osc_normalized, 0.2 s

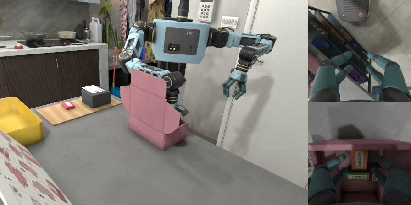R 561 -107 870, 0 0 -100, 66 -75 1, 60, tips 18 -38 131, 19 38 131, -19 38 131, -19 -38 131. L 345 254 961, 8 -21 -97, 1 98 -21, 33, tips 18 25 131, 19 -25 131, -19 -25 131, -19 24 131. Base. Camera 1325 -253 1334, -91 10 -40, 7 99 8

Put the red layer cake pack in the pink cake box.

[-0.036, -0.021, 0.266, 0.000, 0.000, 0.000, -0.09, 0.000, 0.000, 0.000, 0.000, 0.000, 0.000, 0.000, 0.000, 0.000, 0.000, 0.000, 0.000, 0.000, 0.000, 0.000, 0.000, 0.000, 0.000, 0.40, 0.000, 0.000, 0.000, 0.000, 0.000, 0.000, 0.000, 0.000, 0.000, 0.000, 0.000, 0.000, 0.000, 0.000, 0.000]
